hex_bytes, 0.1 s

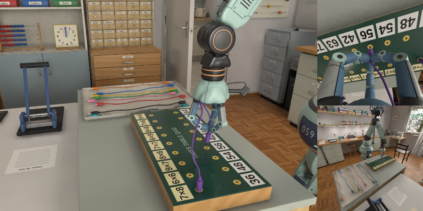R 139 338 671, 0 100 0, -49 0 -87, 1, tips 0 -9 133, 8 4 132, -6 3 133. Base. Camera 436, 0 37 93, 100 0 0

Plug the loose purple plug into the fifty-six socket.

800800800800800800FFF800800800800800800800800800800800800
